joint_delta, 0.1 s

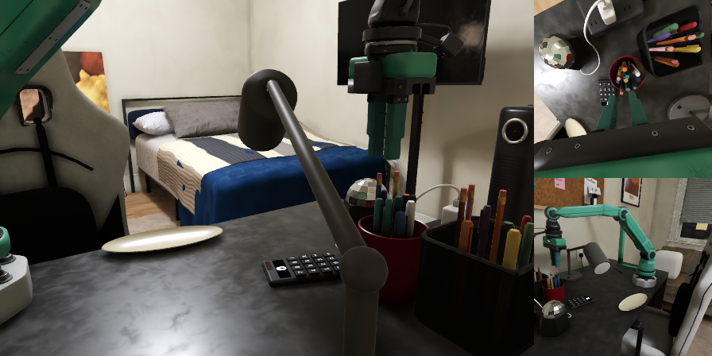R joints 27 41 58 81 -20, 525 -264 209, 0 0 -100, -12 -99 0, 21. Camera 133 -602 300, 50 83 -25, 85 -52 -2

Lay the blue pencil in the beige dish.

R498501534466502500
